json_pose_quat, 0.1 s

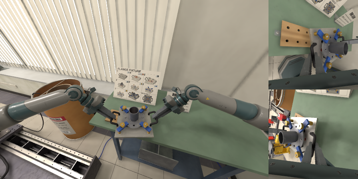R 510 -135 270, -1 64 -77, 1 -77 -64, 12. L 508 136 269, 0 -63 -77, 0 -77 63, 12. Base. Head 0 35. Camera 150 -2 748, 81 0 -59, 0 -100 0
{"right": {"position": [0.510, -0.135, 0.270], "rotation": [0.340, -0.941, -0.007, 0.005], "gripper": 0.012}, "left": {"position": [0.508, 0.136, 0.269], "rotation": [0.337, 0.941, 0.002, 0.000], "gripper": 0.012}, "base": [0.000, 0.000, 0.000], "head": [0.000, 0.619]}

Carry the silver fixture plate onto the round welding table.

{"right": {"position": [0.508, -0.126, 0.280], "rotation": [0.353, -0.935, -0.012, -0.001], "gripper": 0.000}, "left": {"position": [0.507, 0.130, 0.280], "rotation": [0.349, 0.937, 0.002, 0.002], "gripper": 0.000}, "base": [-0.031, 0.047, 0.110]}
